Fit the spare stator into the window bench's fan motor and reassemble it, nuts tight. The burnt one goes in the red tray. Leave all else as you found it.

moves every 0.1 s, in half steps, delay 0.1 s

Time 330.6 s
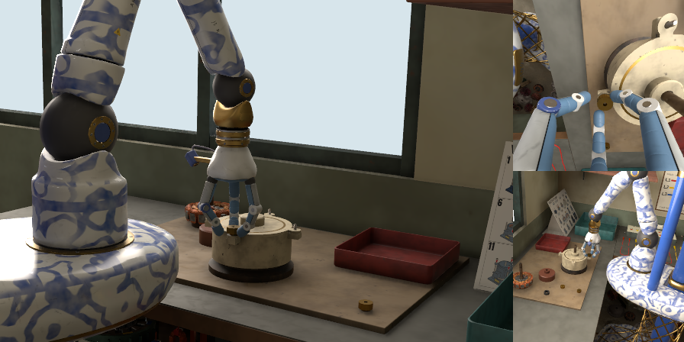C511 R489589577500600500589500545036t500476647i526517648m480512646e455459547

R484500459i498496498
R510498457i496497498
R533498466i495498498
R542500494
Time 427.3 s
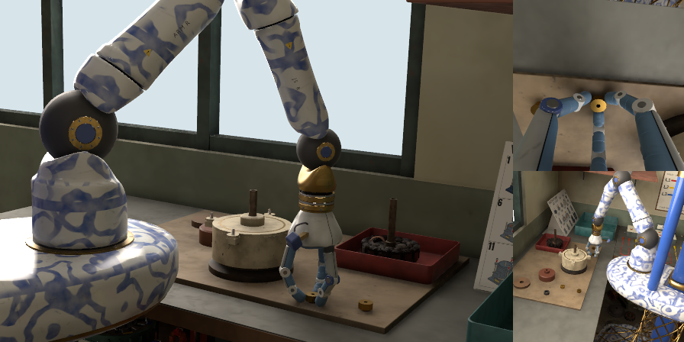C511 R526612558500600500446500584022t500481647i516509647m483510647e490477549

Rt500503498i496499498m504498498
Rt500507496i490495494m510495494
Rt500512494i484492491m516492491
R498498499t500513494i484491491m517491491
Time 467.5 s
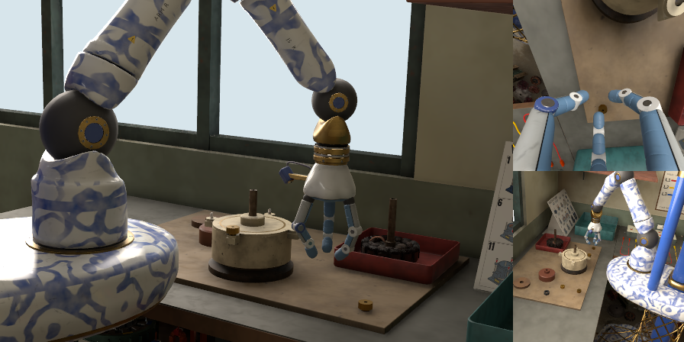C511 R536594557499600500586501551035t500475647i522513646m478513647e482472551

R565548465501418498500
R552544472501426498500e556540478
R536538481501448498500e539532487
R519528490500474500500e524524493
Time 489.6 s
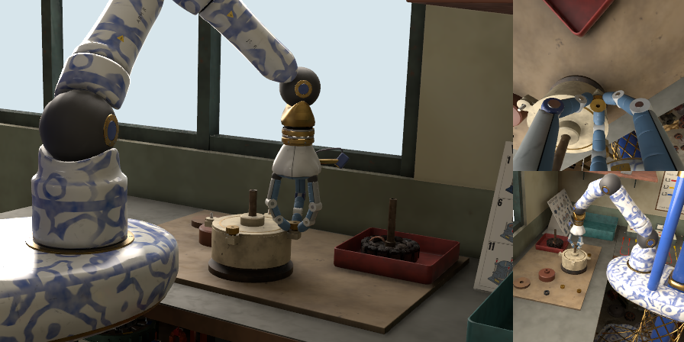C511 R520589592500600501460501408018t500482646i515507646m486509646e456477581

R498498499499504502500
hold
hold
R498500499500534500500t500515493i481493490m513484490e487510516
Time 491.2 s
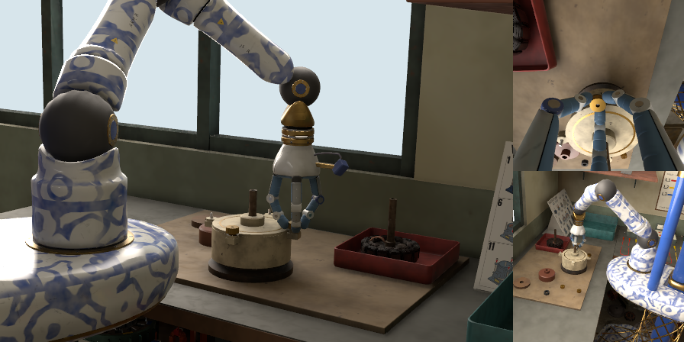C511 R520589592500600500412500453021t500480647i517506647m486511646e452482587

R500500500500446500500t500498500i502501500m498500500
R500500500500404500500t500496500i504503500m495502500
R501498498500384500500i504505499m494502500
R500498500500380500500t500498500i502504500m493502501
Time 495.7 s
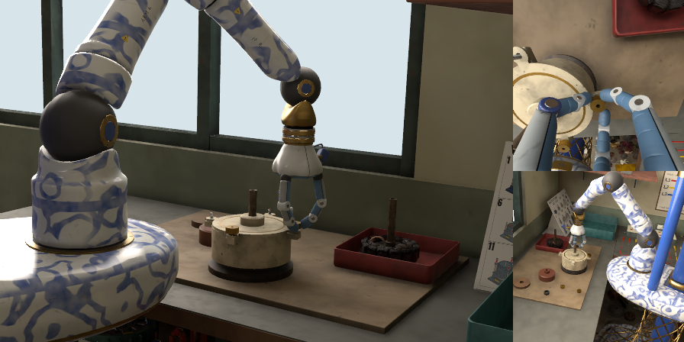C511 R520589592500600500546500411026t500478646i519503645m487518646e461474574

Ri502508501m495496500
Ri499504501m497497500
R500500500t500502500i498502501m500496500
Rt500505500i496499501m502496501
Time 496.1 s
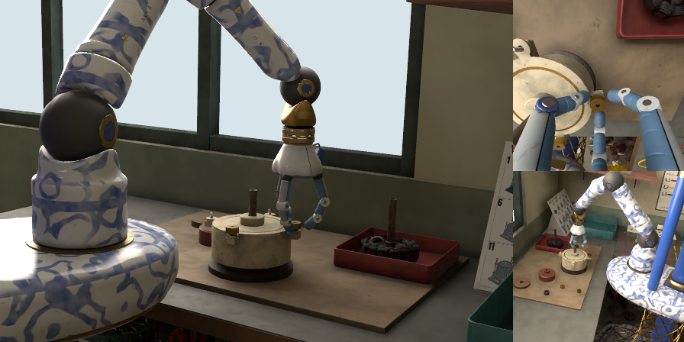C511 R520589592500600500548500412032t500476647i522512646m480513646e461474574

R499500502500502500500t500505500i496498500m503497500
R499500502500504500500t500505500i495498500m504498500
R500500500500506500500t500505500i495497500m505498500
R501500498500508500500t500501500i496498500m504498500
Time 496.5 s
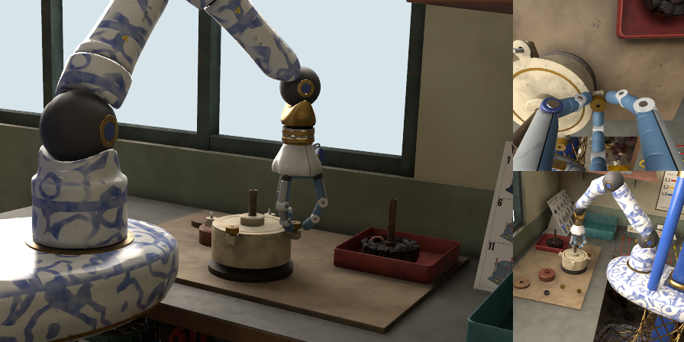C511 R520589592500600500546500411023t500481647i517510647m483510647e461474574

R501500498500516500500t500502499i499499499m501499499
R500502500500538500500t500507497i493496496m507496496
R500502500500558500500t500512495i487493493m512492493
R501500498500568500500t500515493i483492491m516489491
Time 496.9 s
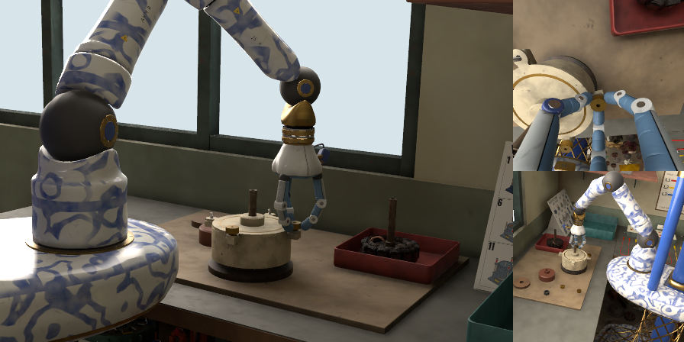C511 R520589592500600500528500404020t500482647i516508646m485510646e460475576

R501500498500574500500m514488491
R503500499498574499500i482496491m512486491
R503500499498568499500i481498492m510484492
R500498500500542500500i481501492m510482491
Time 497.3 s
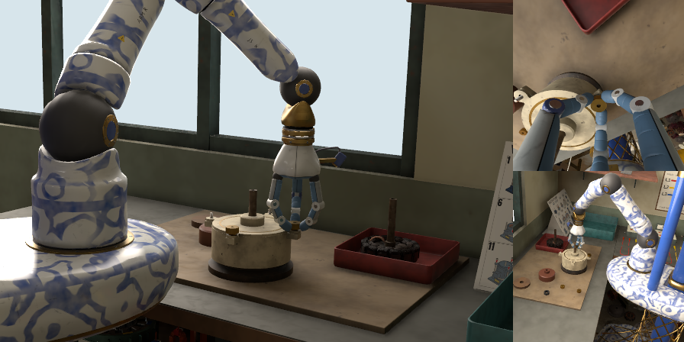C511 R520589592500600500476500403018t500483646i517503645m488513646e457477580

R498498499500516500500
Ri481504493m508479491
Ri480504493m508478491
Rt500510495i487499494m508485493
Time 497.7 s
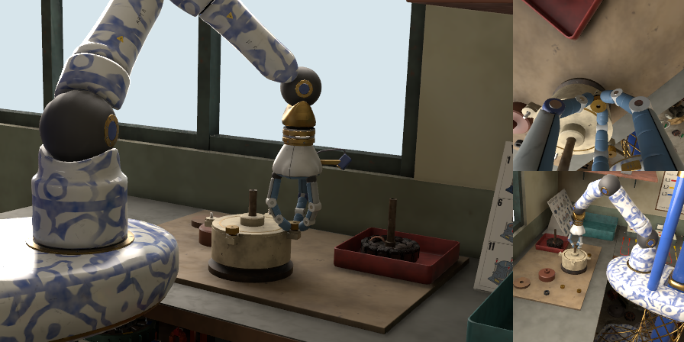C511 R520589592500600500464500407018t500483646i516504645m489514646e457477580

R500500500500502500500t500504498i495500498m503495498
Rt500499500i501499500m500501500
R500500500500504500500i501500500m499501500
R500498500t500499500i501500500m498500500
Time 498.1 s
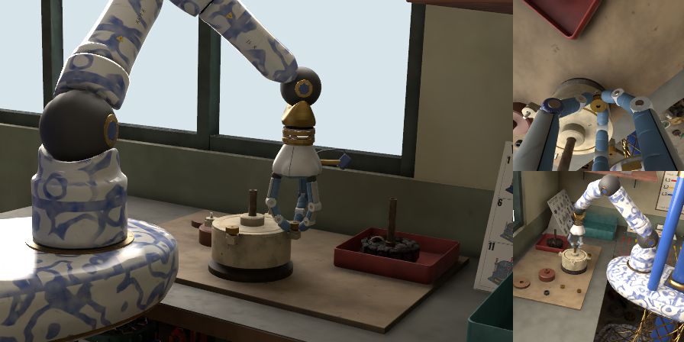C511 R520589592500600500463500407022t500481647i518504646m488515646e457477581

R500496500500502500500t500498500i502501500m497500500
R500490500t500494500i505504500m494501500
R499474497500494500500i504506500m492500500
R498458499500480500500i503506501m493499501
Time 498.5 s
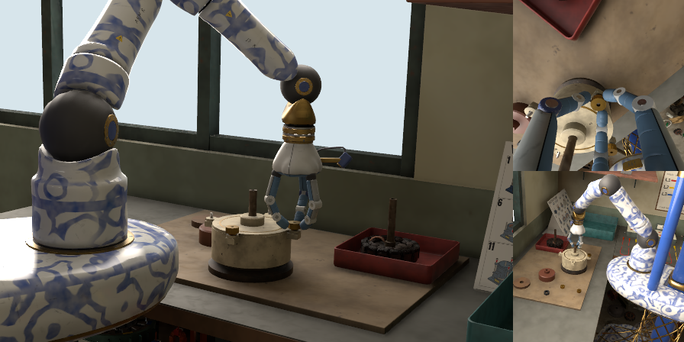C511 R520587592500600500464500407031t500476647i522507646m483516646e456476579

R490440506500456500500i501505501m496498501
R476432514500434500500
R455432528500422500500i500502500m499499500
R436442538500418500500m499499500
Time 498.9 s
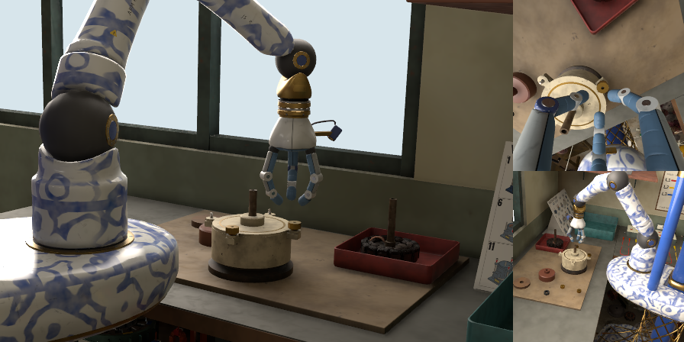C511 R515574595500600501506501400035t500475647i522512647m479514647e451468570

R421462548498420499500e457472462
R412480552499418502500e462480474
R408500554499418502500e470488484
R408514554499418502500
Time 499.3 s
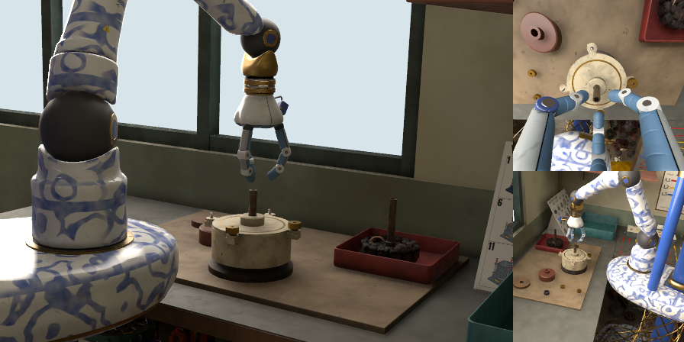C511 R497569606500600500562500421035t500475647i522512647m478513647e443463564

R411526554499418502500
R415536551501418503500
R416546549501420503500
R418554549502418501500
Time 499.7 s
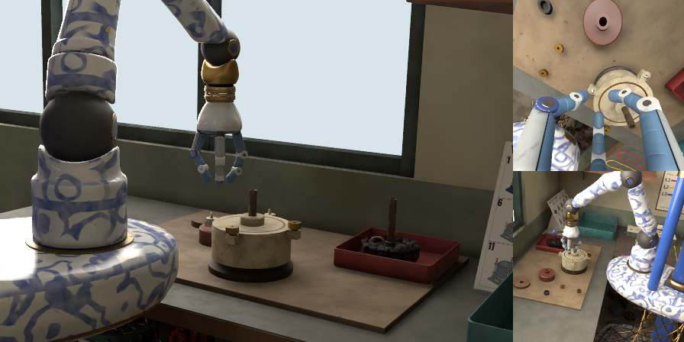C511 R479576617500600499595500470035t500475647i522512647m478513647e439464566

R422562546502418501500
R428566543502418501500
R435572539501418503500
R441574536501420503500
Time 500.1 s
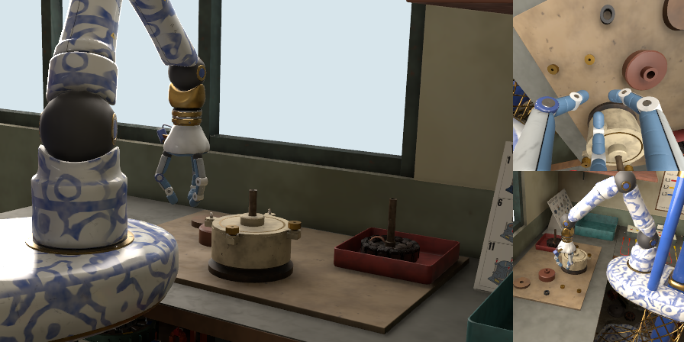C511 R464590626500600499595500530035t500475647i522512647m478513647e438470575

R452572528502422501500
R467562518502430501500
R481548510502454501500
R490536506502476501500
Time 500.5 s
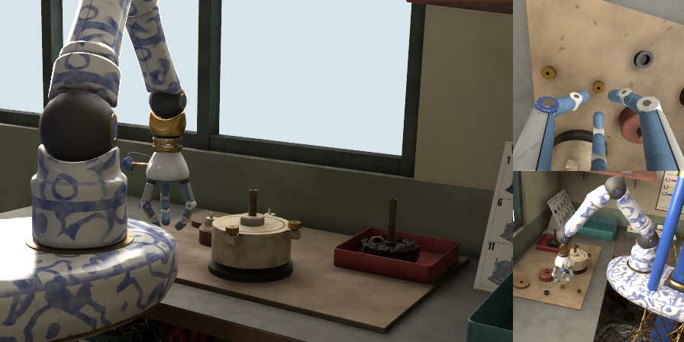C511 R456603631500600500570500571035t500475647i522512647m478513647e440477584

R495518502
R500506500500498500500
hold
hold
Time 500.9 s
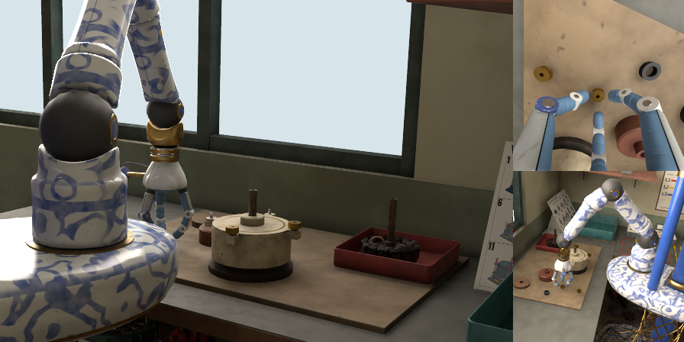C511 R456606631500600500567500574035t500475647i522512647m478513647e440478585

R498506499
R498514499
R498522499
R500524500
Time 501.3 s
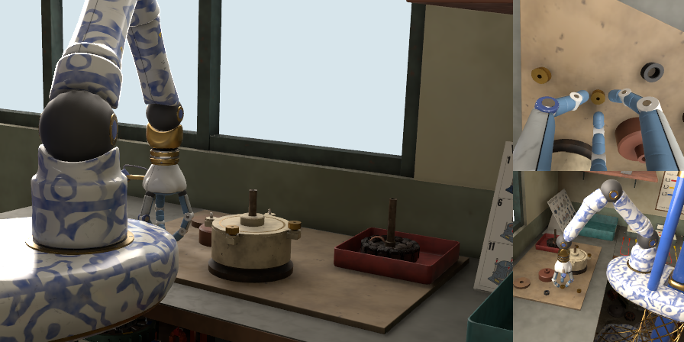C511 R455609631500600500568500574035t500475647i522512647m478513647e441480587

R500520500
R500514500
hold
hold
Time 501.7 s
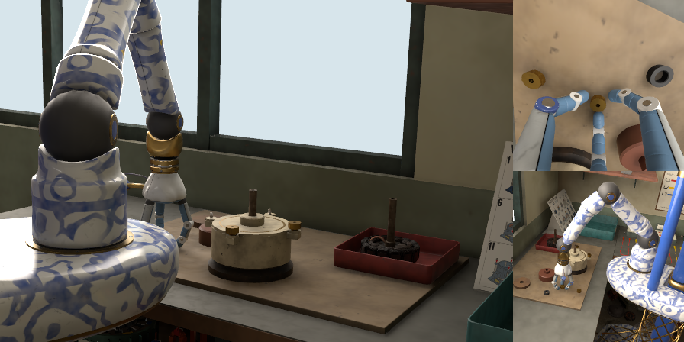C511 R455612631500600500568500574035t500475647i522512647m478513647e441482588

Rt500503500i498499500m503498500
R500500500500498500500t500506500i496498500m505497500
Ri496498500
R500502500500500500500t500506500i496498500m505497500
Rt500506500i496498500m505497500
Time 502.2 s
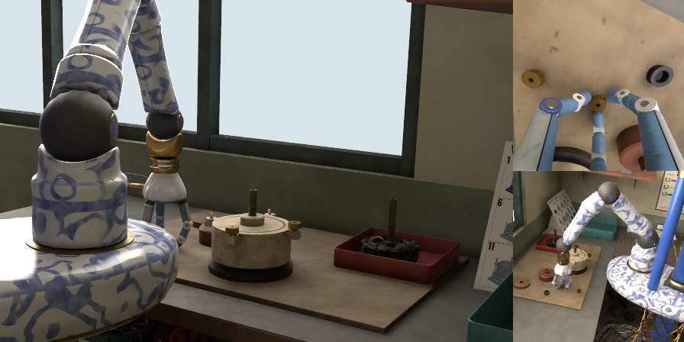C511 R456612631500600500567500574026t500480647i519511647m481511647e441481588

Rt500506500i496498500m505497500
Rt500501500i499500500m506497500
R498500499t500504498i496497498m505497497
R498490499501498503500t500509496i490493495m511494494
